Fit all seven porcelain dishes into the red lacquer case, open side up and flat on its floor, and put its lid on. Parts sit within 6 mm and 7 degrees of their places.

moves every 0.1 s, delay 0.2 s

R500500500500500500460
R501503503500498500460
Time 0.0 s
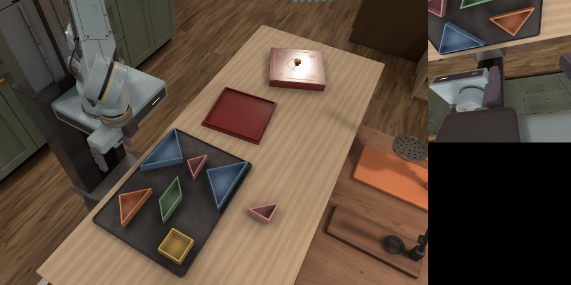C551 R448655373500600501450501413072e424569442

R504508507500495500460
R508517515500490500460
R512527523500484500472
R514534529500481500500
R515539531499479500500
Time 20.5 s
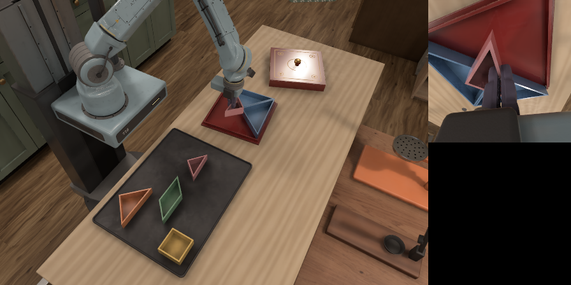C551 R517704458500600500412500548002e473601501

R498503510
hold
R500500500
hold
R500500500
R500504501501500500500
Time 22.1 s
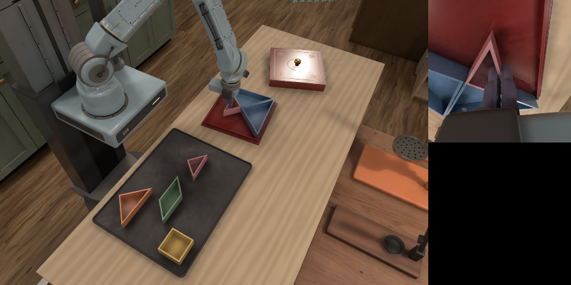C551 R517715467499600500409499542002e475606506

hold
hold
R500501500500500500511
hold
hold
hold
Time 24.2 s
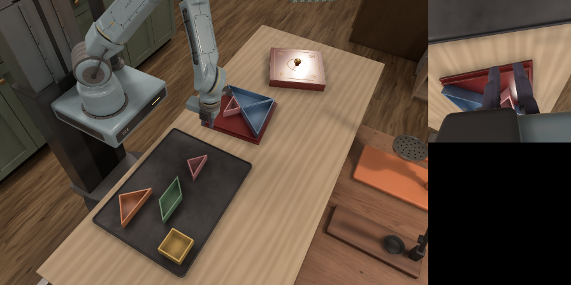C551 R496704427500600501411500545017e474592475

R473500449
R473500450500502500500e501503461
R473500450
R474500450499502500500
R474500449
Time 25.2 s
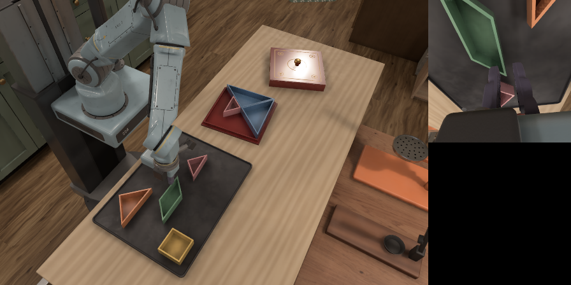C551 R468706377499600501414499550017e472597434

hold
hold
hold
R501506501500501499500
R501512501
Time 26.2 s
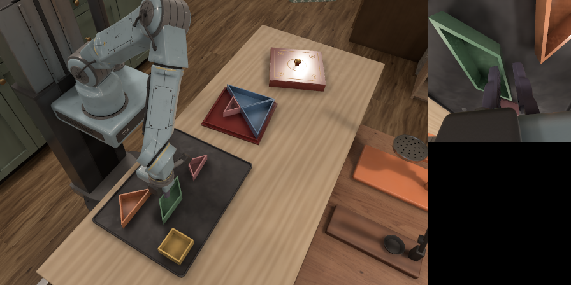C551 R466715373501600501414500551017e473602426

Re504503501
hold
R500500500
hold
hold
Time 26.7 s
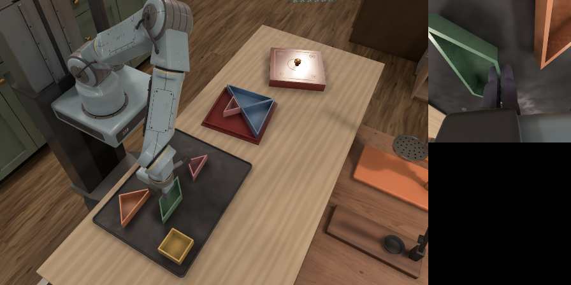C551 R466716373501600501414500551003e474604425

R500488500
R501476502
R506470516499499500500
R513471532
R517482544500499500500
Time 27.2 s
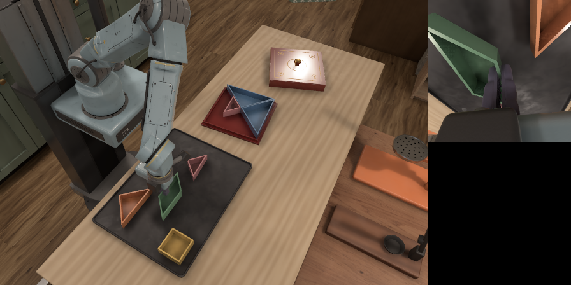C551 R466710374501600501414500551003e473601428

R519493550500498500500
R520498553
R520499554500498500500
R520500553
R520500552501499500500e499498544
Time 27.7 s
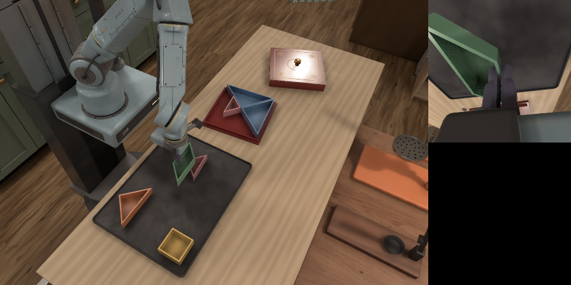C551 R477703402501600500413501548003e471590455

R521500553501498500500e498499545
R521500554e495499544
R520500553500498500500e493499541
R520500552
R520500553500498500500
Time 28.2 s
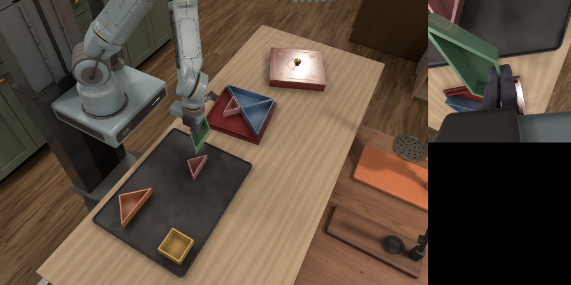C551 R489703431500600501411500546003e469589478

R520500552
R520499552500499500500
R520500553500498500500
R520501554
R519503551501498499500
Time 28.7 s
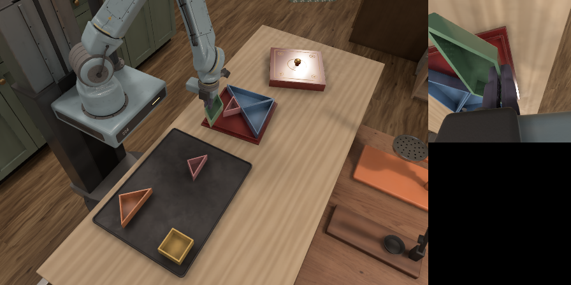C551 R500703460499600500410499543003e463591500

R515505540
R510506527500499500500
R505504513
hold
R500499500
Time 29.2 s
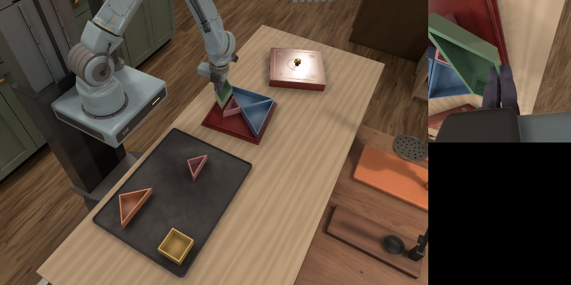C551 R507706478499600500409499541003e461596511

hold
R500500500
R500505500501500500500e503504502
R500510501
R501512500
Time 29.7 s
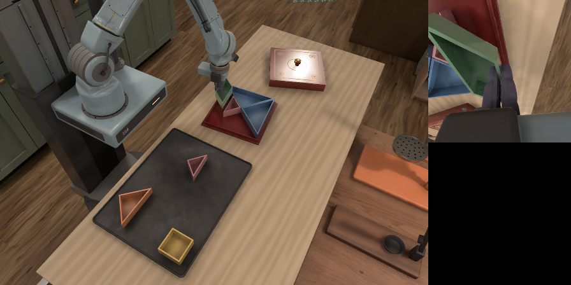C551 R507706479500600501409499541003e461597512

R502513499
R503512499
R503510500
R502509500
R501507500
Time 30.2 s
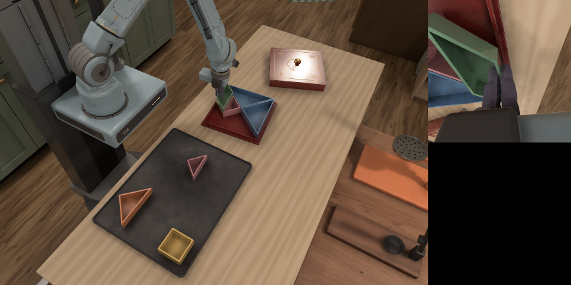C551 R508713479499600501409499541003e466601513

R499506500
R499504500
R500502500
hold
hold
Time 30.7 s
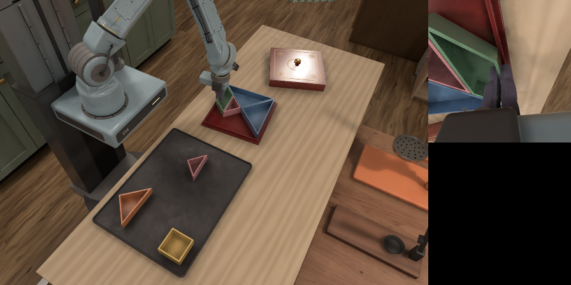C551 R508716479500600501409499541003e468603512

R500501500500500500511
hold
hold
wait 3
R501492499
R502482497
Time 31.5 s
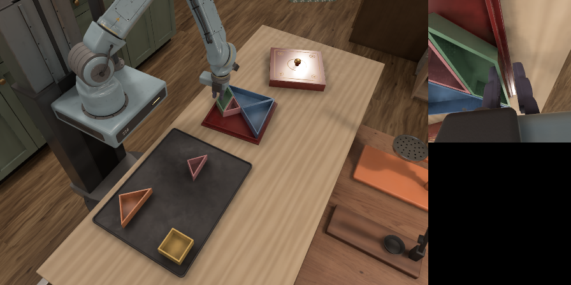C551 R508716479500600501409499541017e468603512

R498474486
R494473473
R490482458500501500500
R487493449
R486498445500502500500
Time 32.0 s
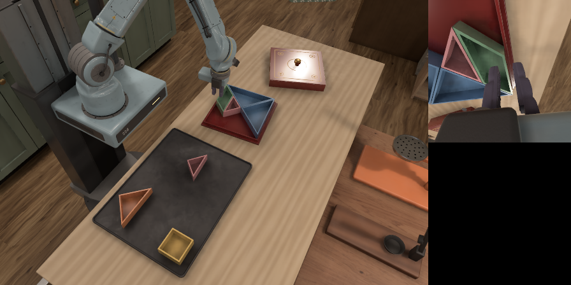C551 R507705470500600501409499541017e464594504

R486499446
R485500445e514499465
R485500444499501501500e513501465
R485500446499502501500e512501462
R486500445e510501459
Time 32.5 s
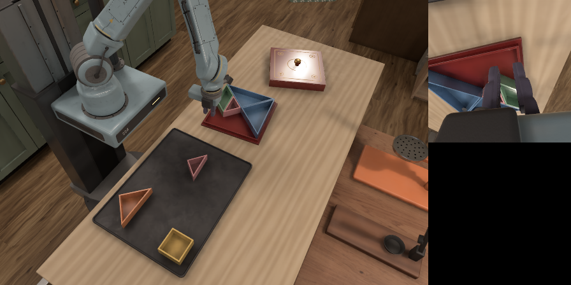C551 R499704443500600502410500543017e470592488

R486500445500501500500e509503460
R486500445
R485500445499502500500
R486500447
R486500446500501500500
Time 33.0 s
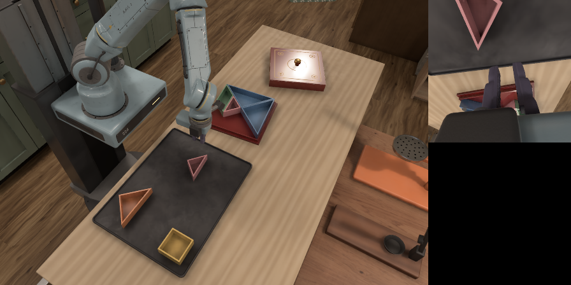C551 R490704410500600501411499546017e475594461

R486500445500501500500
R485500446
R485500445500502500500
R486501445
R486500446499501500500e499517462
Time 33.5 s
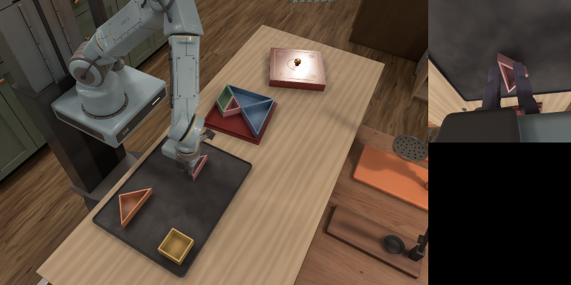C551 R483704384500600501412500547017e476598443

R485500445499501500500
R486501446
R486504448500502500500
R488507453
R492509467
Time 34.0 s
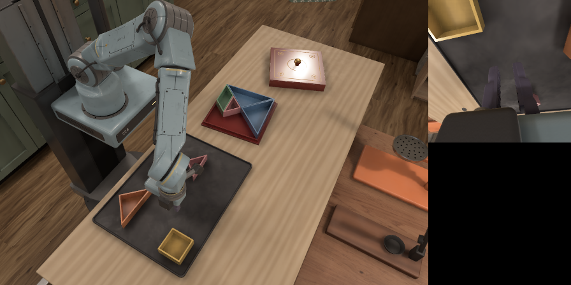C551 R474704351500600501413499550017e473609416

R495508479
R498505491
hold
hold
hold
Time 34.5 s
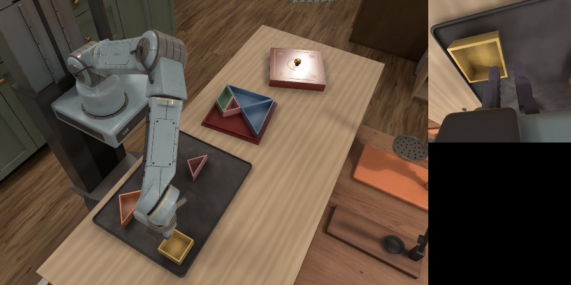C551 R470708338500600501414499551017e471615408

R500500500
R500503500
R500509500
R500514500500501499500
R500515500
R499512500
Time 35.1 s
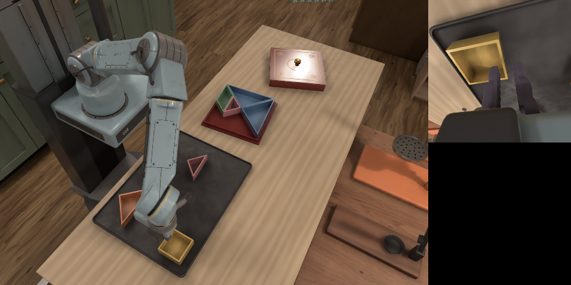C551 R470711338500600501414500551017e472617407

R498510501
R498507501500500500483
R499503501
R500501501
hold
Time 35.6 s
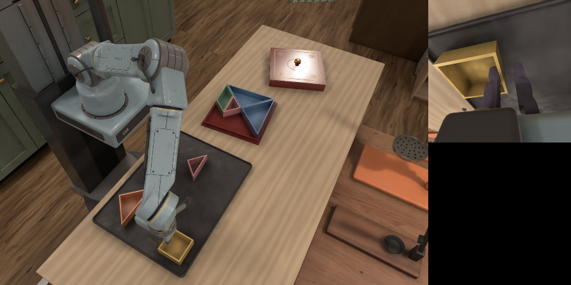C551 R470716338501600501414500551013e472619405

hold
hold
R500493500
R501484501500499500500
R504473509500497500500e501483516
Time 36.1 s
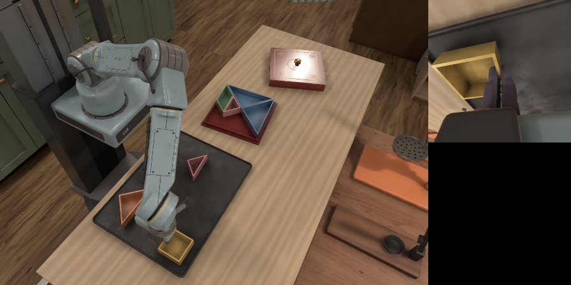C551 R470716338501600501414500551003e472619405

R508467520500495500500
R514476535500492500500
R518488547500489500500
R521496552500488501500
R521498551500488501500
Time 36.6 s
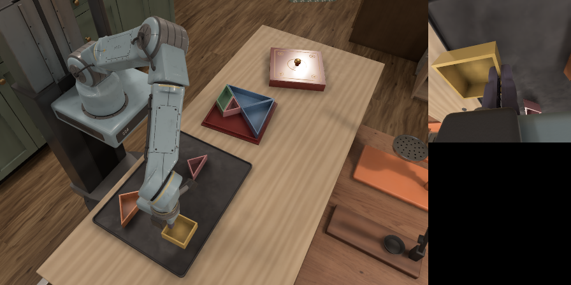C551 R473704347501600501411500545003e472609415

R521500553500488500500
R521500554500488500500
R520499551500488500500
R521499552500488500500e502489537
R521500553500488500500
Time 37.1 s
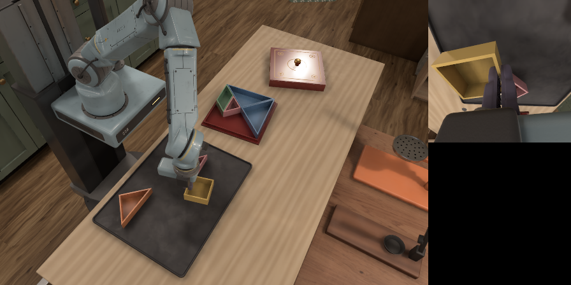C551 R485703375500600500403500523003e474598436

R521500551500488500500
R521500552500487500500
R521499552500488500500
R521500552500488500500
R521500553501488500500
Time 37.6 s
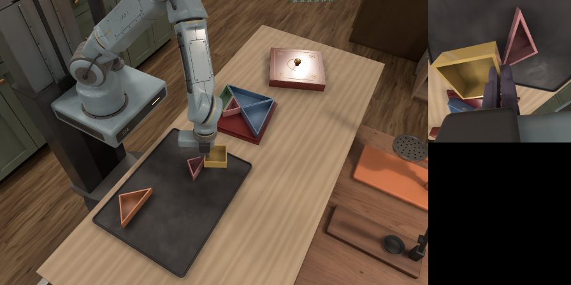C551 R497703404500600500400500500003e474593455

R521500553501488500500
R521500553500487500500e497501535
R520502550500488500500
R518504544500490500500
R513505531500493499500
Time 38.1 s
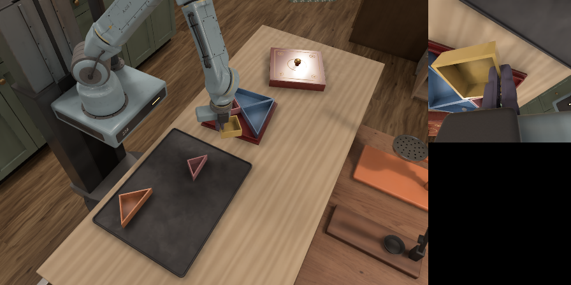C551 R509703435499600500403499474003e472592477

R507504520500495499500
R503502509
R501501502
hold
hold
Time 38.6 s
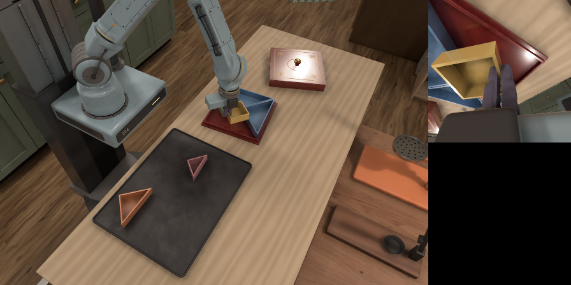C551 R514705447500600500406500465003e473593482

R500504500
R500510501501500500500
R500513502
R501513502
R501511503
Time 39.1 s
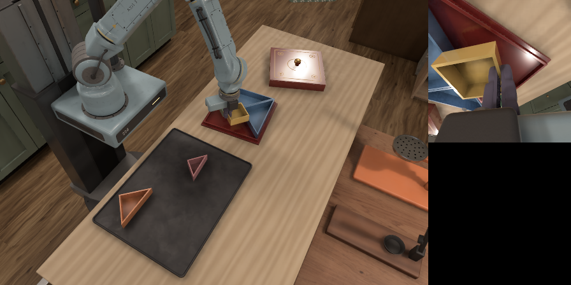C551 R514709448500600501406500465003e475595481

R501510503
R501509502
R501508500500500500500
R500506499
R499504499
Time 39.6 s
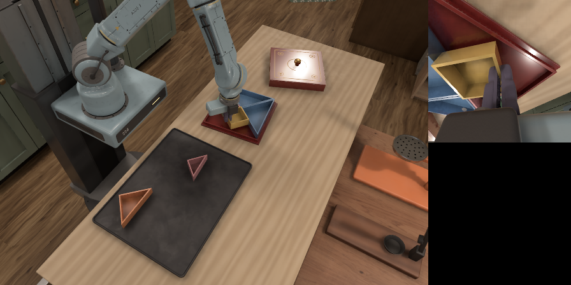C551 R515715449500600501406500465003e478598481

hold
R500501500
hold
hold
R500501500500500500511
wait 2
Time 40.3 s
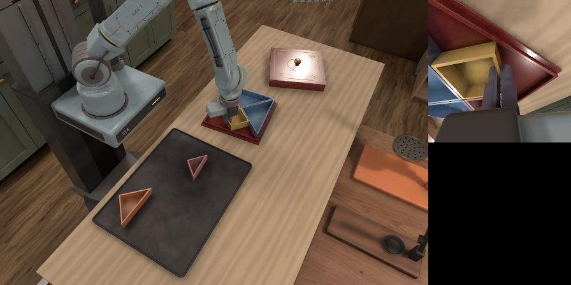C551 R515716448500600501406500465003e479599480

hold
hold
hold
R501493501
R501485500
R495477493
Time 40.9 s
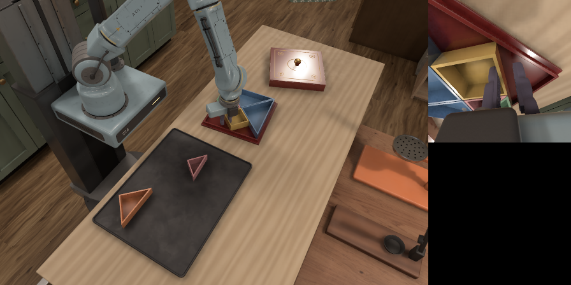C551 R515716448500600501406500465017e479599480

R487473484
R474479472500501500500
R466491463500502500500
R463498459e492489473
R462499459500501501500e493491471
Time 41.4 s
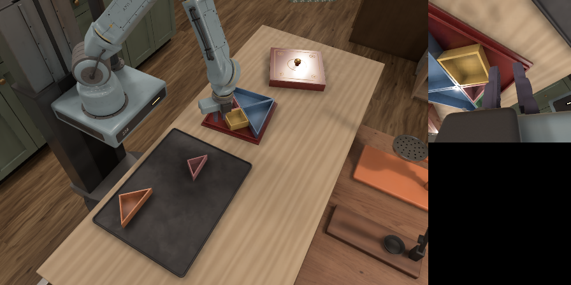C551 R507705440500600501406500466017e471591477

R461500459499502501500e491492467
R461500458e490493466
R461500459500502500500
R462500459
R462500459500501501500
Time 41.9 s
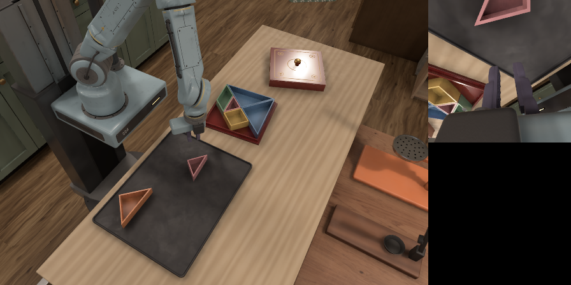C551 R486704417500600501405500468017e466585459

R461500458499502501500
R461500459
R461500459500502500500
R461500458
R461500459500501501500e487505469
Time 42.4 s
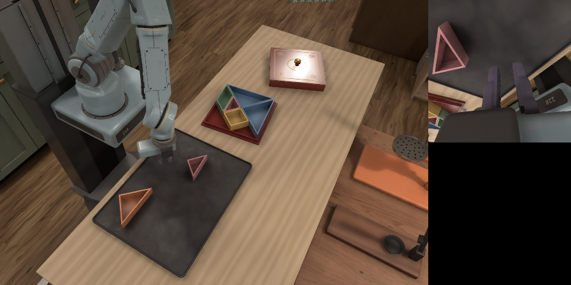C551 R462704393500600501404500472017e456584435

R462500460500502501500e488507470
R463501460e486507469
R466504463e486509469
R470508468499501500500e488511471
R479509478
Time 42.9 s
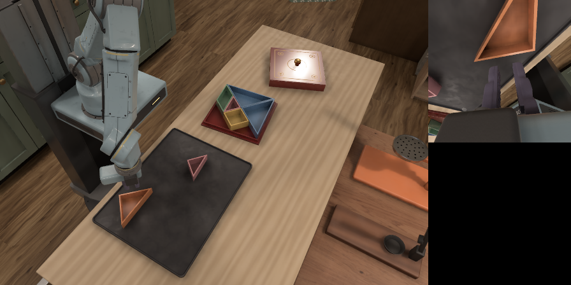C551 R441705371499600501403500474017e448587417

R488507487500501500500
R495504495
hold
hold
hold
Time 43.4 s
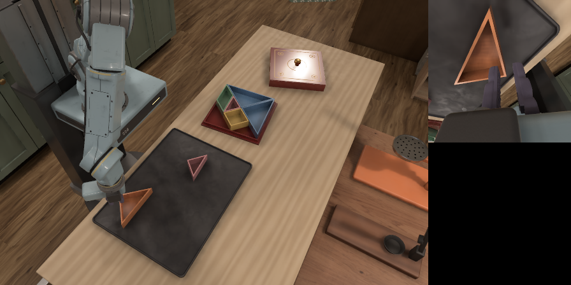C551 R435708364500600501403500475017e446591410

R502506500
R503512501500500499500
R502515500
R499514500
R498511500
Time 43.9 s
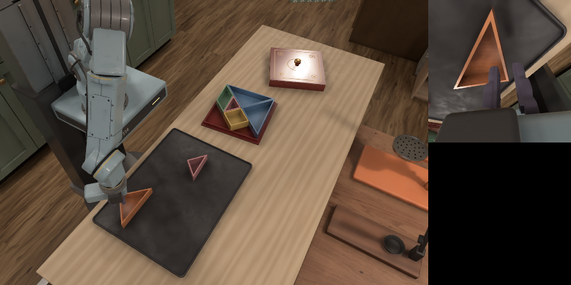C551 R436712365500600501403501475017e446592409

R498508500500500500483
R498505500
hold
hold
R500500500
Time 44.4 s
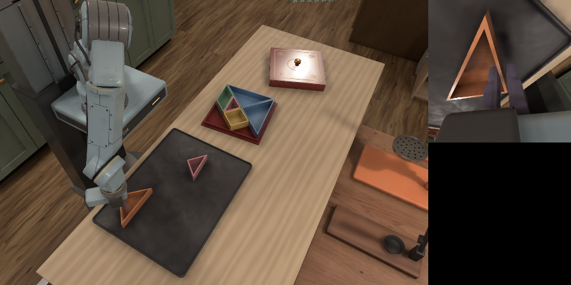C551 R435716365500600501403501475003e445595404

hold
hold
R500492500
R501483501
R507473508500498500500
